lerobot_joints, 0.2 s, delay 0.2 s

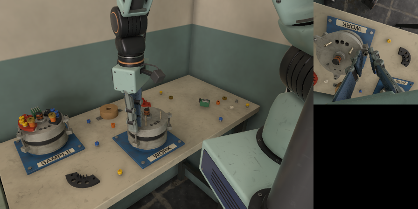R joints -75 29 -40 124 32 37 139, 327 252 129, 0 0 -100, -80 60 0, 18. Torso joints 377. Base. Camera -203 349 513, 82 -25 -52, -29 -96 0
{"j1.pos": -75.1, "j2.pos": 29.5, "j3.pos": -40.3, "j4.pos": 124.3, "j5.pos": 31.7, "j6.pos": 36.7, "j7.pos": 139.2, "grip.pos": 13, "t1.pos": 376.6, "forward.pos": 0.0, "left.pos": 0.0, "turn_left.pos": 0.0}

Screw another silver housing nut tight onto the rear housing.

{"j1.pos": -63.6, "j2.pos": 26.2, "j3.pos": -26.8, "j4.pos": 124.0, "j5.pos": 20.5, "j6.pos": 34.2, "j7.pos": 95.8, "grip.pos": 13, "t1.pos": 376.6, "forward.pos": -0.1, "left.pos": 0.0, "turn_left.pos": 0.0}
